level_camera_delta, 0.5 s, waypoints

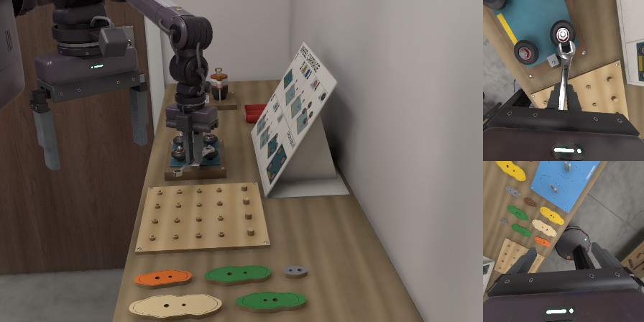R -186 259 660, 0 100 0, -77 0 -64, 110. L -120 504 1205, 0 100 0, 91 0 -41, 12. Base. Camera 571, -1 39 92, 100 2 0

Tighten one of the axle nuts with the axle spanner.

R499500501 L500505503500500500488 B500500500
